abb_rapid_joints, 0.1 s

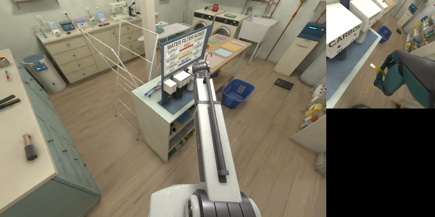R joints 2 101 112 -17 -82 46, 691 -62 1102, -11 16 -98, 66 -73 -20, 0, tips 19 36 104, 19 60 103, 7 32 69, -8 28 63, -17 31 55. Torso joints 704. Base. Head 0 49. Camera 32 171 1682, 66 0 -75, 0 -100 0
MoveAbsJ [2.3,101.3,112.2,-17.4,-82.3,45.8], vmax, fine, tool0;
g_MoveTo 0.0;
Set_thumb [18.8,36.1,104.3];
Set_index [18.7,60.0,103.3];
Set_middle [6.8,32.0,68.8];
Set_ring [-7.7,28.3,62.6];
Set_little [-17.1,30.7,55.3];
Set_torso [704.3];
Set_base [0.0,0.0,0.0];
Set_head [0.0,48.7];

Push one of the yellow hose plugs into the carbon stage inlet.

Set_thumb [19.9,49.1,94.8];
Set_index [20.2,51.3,99.0];
Set_middle [6.8,32.0,68.6];
Set_ring [-8.2,28.5,61.3];
Set_little [-16.3,30.8,56.0];
Set_base [-0.1,-0.1,0.0];
Set_head [0.0,48.6];
